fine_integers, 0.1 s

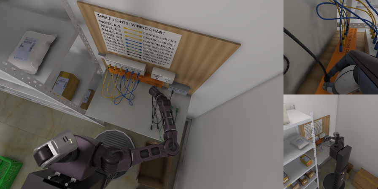R 584 -249 947, 74 -5 -67, 8 100 0, 1, tips 11 30 104, 14 49 106, 6 37 55, -9 35 49, -18 34 44. Base. Camera 170 -274 1977, 31 10 -94, 31 -95 1
58364,-24914,94735,881,23090,-357,99,1058,2954,10421,1364,4890,10627,566,3737,5524,-880,3505,4885,-1846,3450,4439,0,0,0

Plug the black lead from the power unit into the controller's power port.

58593,-24871,94769,743,23069,-394,0,1193,3884,10135,1421,4007,10379,566,3735,5363,-864,3584,4800,-1820,3457,4423,6,0,1
